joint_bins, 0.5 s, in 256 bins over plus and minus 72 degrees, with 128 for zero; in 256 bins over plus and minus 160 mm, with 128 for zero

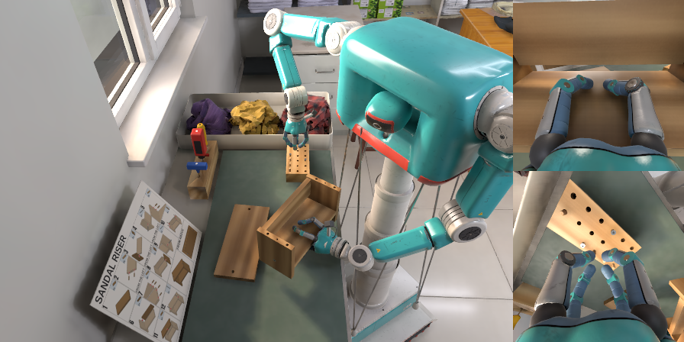R joints 14 86 -72 142 36 -61 24, 151 -363 134, 0 0 -100, 65 76 0, 18, tips 0 -16 123, 15 0 123, 0 15 123, -15 0 123. L joints -1 -1 -25 70 -72 44 -164, 362 -45 102, 40 -91 -3, -64 -31 70, 19, tips 0 18 121, 19 0 123, 0 -14 122, -13 0 122. Torso joints 632. Base. Camera 817 600 1090, -33 -66 -68, -86 50 -7

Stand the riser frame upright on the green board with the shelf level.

128 128 128 128 127 128 128 36 128 128 128 128 128 128 128 128 128 128 128 128 127 128 128 130 127 127 128 7 128 128 128 128 128 128 128 128 128 128 128 128 128 123 126 136
